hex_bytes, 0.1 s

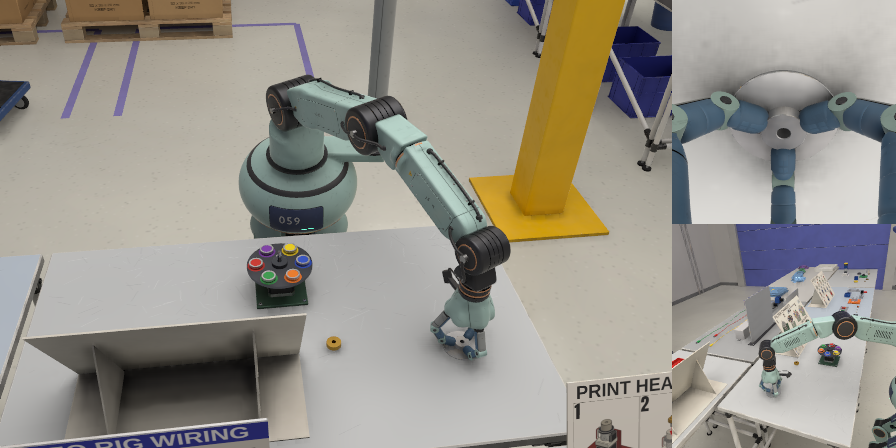R 277 988 888, 0 100 0, 99 0 -14, 24, tips 0 -21 131, 17 10 131, -17 9 131. Base. Camera 990, 1 61 79, 100 -2 0

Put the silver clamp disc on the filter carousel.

81B780773800800800EF2800800800800800800800800800800800800
